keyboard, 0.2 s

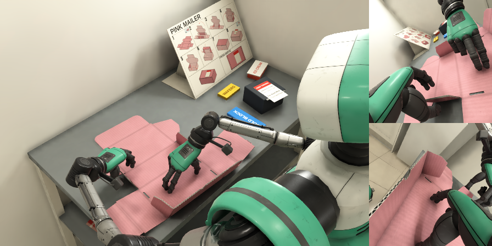R -2 968 796, -5 100 4, -78 -1 -63, 96, tips 15 -9 122, 23 106 124, 6 107 124, -10 40 66, -21 39 59. L -186 929 798, 16 95 27, -44 31 -84, 41, tips 15 -19 125, 24 -75 125, 6 -74 125, -10 -40 66, -22 -39 59. Base. Camera 983, 0 67 74, 100 0 0

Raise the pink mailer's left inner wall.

R> f1 middle 0 0 1 L> d12 r8 w12 i4 q2 l2 x1
